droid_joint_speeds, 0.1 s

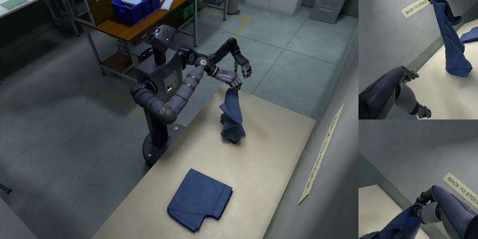R joints 106 20 -66 103 -125 87 -119, 549 34 1263, 41 14 -90, 85 28 44, 0, tips 17 47 121, 21 60 125, 3 60 125, -12 54 122, -27 57 109. L joints 7 50 36 127 80 -89 -1, 433 364 1068, 28 -20 -94, -87 36 -34, 89, tips 15 6 124, 21 -97 127, 4 -100 125, -12 -101 122, -28 -100 104. Torso joints 666. Base. Camera 931 -851 2147, -43 47 -77, 79 61 -7

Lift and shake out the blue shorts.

[0.22, -0.09, 0.13, -0.30, 0.04, -0.18, -0.23, 1.00, 0.000, 0.000, 0.000, 0.000, 0.000, 0.000, 0.000, 0.000, 0.000, 0.000, 0.000, 0.000, 0.000, 0.000, 0.000, -0.06, -0.27, 0.04, -0.03, 0.12, 0.17, -0.40, 0.09, 0.000, -0.043, 0.012, 0.000, -0.020, 0.010, 0.000, 0.000, 0.000, 0.000, 0.000, 0.000, 0.000, 0.000, 0.000, 0.000, 0.000, 0.000, 0.00]
